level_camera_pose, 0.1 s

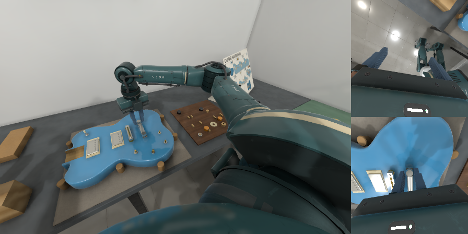R -167 348 407, 0 100 -1, 78 1 63, 25. L -440 79 -157, 0 100 0, 73 0 69, 110. Base. Head -43 39. Camera 418, 0 63 78, 100 0 0
R458587352500600499578501563025 L390520211500600500573500569110 B500500500 E500500

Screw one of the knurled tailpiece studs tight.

R458587352500600500537500593025
